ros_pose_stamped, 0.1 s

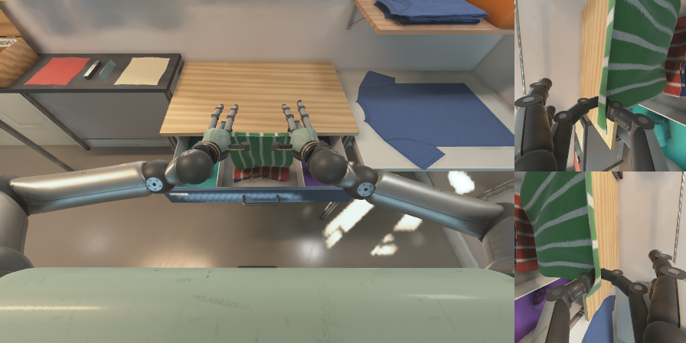R 562 -105 994, 87 21 -45, 45 1 89, 0, tips 0 -8 142, 23 78 145, 0 4 143, -23 87 141. L 561 89 992, 87 -21 -45, -46 0 -89, 0, tips 0 8 142, 23 -78 145, 0 -5 144, -23 -78 145. Base. Head 0 57. Camera 123 0 1450, 54 0 -84, 0 -100 0
right_pose: {position: {x: 0.5618, y: -0.1046, z: 0.9943}, orientation: {x: 0.559, y: 0.641, z: 0.429, w: 0.305}}
right_gripper: {position: 0.0000}
right_thumb: {thumb_x: 0.0000, thumb_y: -0.0082, thumb_z: 0.1420}
right_index: {index_x: 0.0230, index_y: 0.0776, index_z: 0.1450}
right_middle: {middle_x: 0.0000, middle_y: 0.0039, middle_z: 0.1429}
right_ring: {ring_x: -0.0230, ring_y: 0.0872, ring_z: 0.1413}
left_pose: {position: {x: 0.5611, y: 0.0888, z: 0.9923}, orientation: {x: -0.564, y: 0.639, z: -0.428, w: 0.301}}
left_gripper: {position: 0.0000}
left_thumb: {thumb_x: 0.0000, thumb_y: 0.0076, thumb_z: 0.1421}
left_index: {index_x: 0.0230, index_y: -0.0775, index_z: 0.1455}
left_middle: {middle_x: 0.0000, middle_y: -0.0047, middle_z: 0.1443}
left_ring: {ring_x: -0.0230, ring_y: -0.0779, ring_z: 0.1447}
base: {forward: 0.0000, left: 0.0000, turn_left: 0.000}
head: {pan: 0.001, tilt: 1.002}

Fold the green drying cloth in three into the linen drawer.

right_pose: {position: {x: 0.5783, y: -0.1050, z: 1.0089}, orientation: {x: 0.553, y: 0.637, z: 0.436, w: 0.314}}
right_thumb: {thumb_x: 0.0000, thumb_y: 0.0146, thumb_z: 0.1281}
right_index: {index_x: 0.0230, index_y: 0.0784, index_z: 0.1449}
right_middle: {middle_x: 0.0000, middle_y: -0.0291, middle_z: 0.1195}
right_ring: {ring_x: -0.0230, ring_y: 0.0886, ring_z: 0.1406}
left_pose: {position: {x: 0.5779, y: 0.0889, z: 1.0070}, orientation: {x: -0.559, y: 0.634, z: -0.435, w: 0.310}}
left_thumb: {thumb_x: 0.0000, thumb_y: -0.0167, thumb_z: 0.1273}
left_middle: {middle_x: 0.0000, middle_y: 0.0309, middle_z: 0.1175}
base: {forward: 0.0002, left: -0.0001, turn_left: 0.000}
head: {pan: 0.001, tilt: 1.000}
